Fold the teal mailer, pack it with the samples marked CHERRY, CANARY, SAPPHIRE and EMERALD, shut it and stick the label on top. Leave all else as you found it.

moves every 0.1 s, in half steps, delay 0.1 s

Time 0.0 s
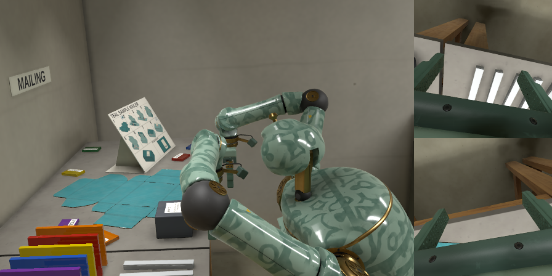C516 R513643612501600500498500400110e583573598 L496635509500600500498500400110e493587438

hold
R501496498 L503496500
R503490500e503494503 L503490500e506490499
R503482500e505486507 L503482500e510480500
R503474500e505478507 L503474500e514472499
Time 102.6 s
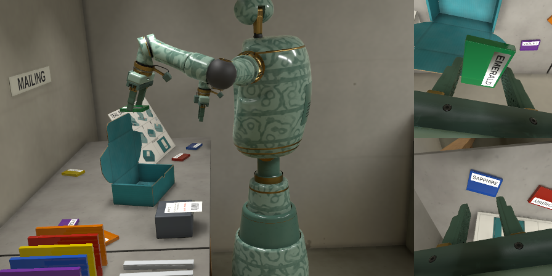C516 R487628791483598505512507401040e548569839 L432574622466593511469500405058e508544576

hold
hold
hold
R496522499497518503500 L503538515
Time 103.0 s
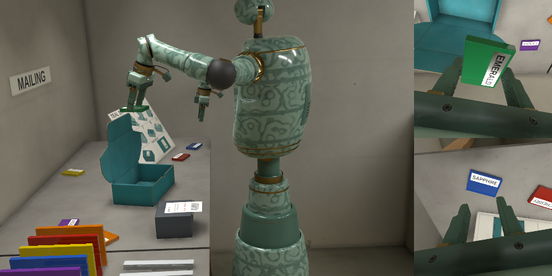C516 R487628791483598505512507401040e548569839 L432574621466593511469500405058e508544576

R493542496495538509540 L504578529500498500500
R493550496494544511540 L503592534
R493550499494544511540 L503592537500498500500
R491550498494542511533 L505592538500496500500
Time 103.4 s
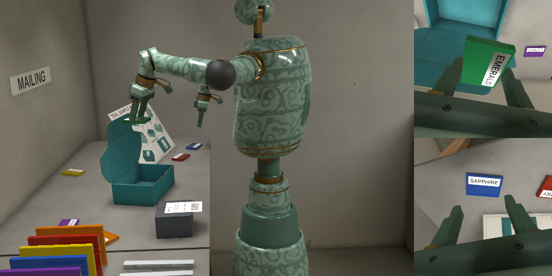C516 R486637790479598507485504401087e548575837 L432591627466593510470500405058e506546577

R493546496495540509500 L505592535
R497528497498524506500 L505594535502498501500
R500508500500508503500 L505592535502498501500
L503592537500498500500
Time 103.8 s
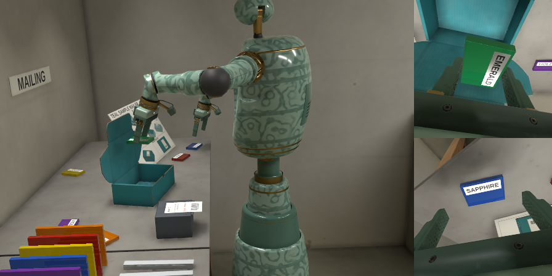C516 R485645790476597510463500407110e548579835 L433611635466593510472500404058e501552579

L505592535500498500500
L504594529500498500500
L503588521500498500500
L503554513
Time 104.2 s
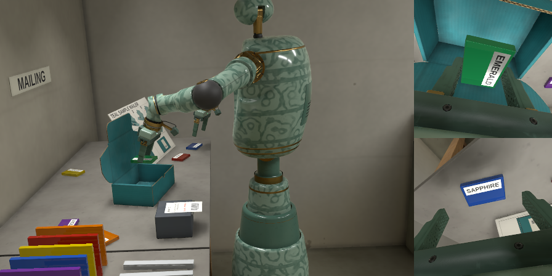C516 R485645790476597510463500407110e548579835 L433632642466594509474500404058e495564583

L502516504
hold
hold
hold
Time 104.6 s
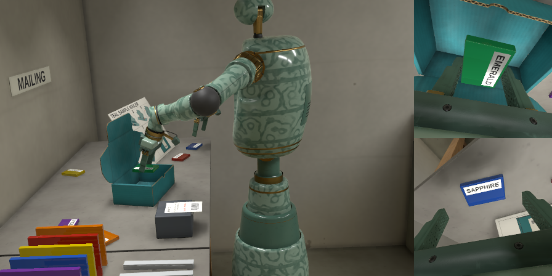C516 R485645790476597510463500407110e548579835 L433637643466594509474500403058e495565583

hold
L500498500
hold
L500498500
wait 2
L493538502
L488578505e483538520
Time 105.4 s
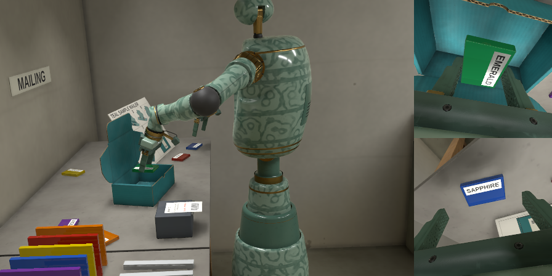C516 R485645790476597510463500407110e548579835 L432640643466594509474500403058e494567584

L485592508
L486584507
L495562503
L500538500500500503515
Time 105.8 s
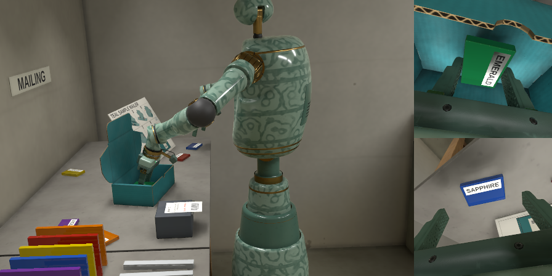C516 R485645790476597510463500407110e548579835 L430657644466594509474500403058e492575589

L501518498
L502504501500500500500
hold
L500500500
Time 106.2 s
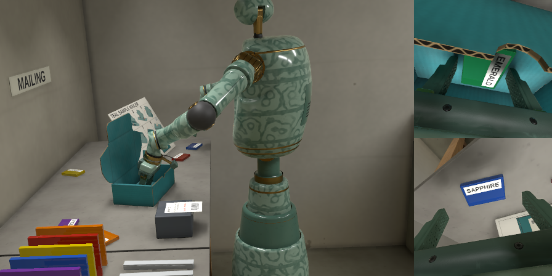C516 R485645790476597510463500407110e548579835 L430660644465593509474500403073e491578590

hold
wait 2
L506472499500502500500
L511442499500506500500
L514422509498522499500
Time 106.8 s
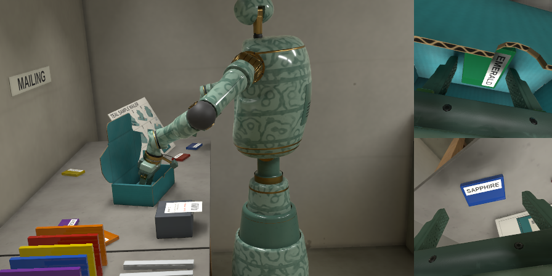C516 R485645790476597510463500407110e548579835 L430658644465593509473500404073e492576589

L515416526498540499500
L511424556497548497500
L508442582497548497500
L510460597497550497500
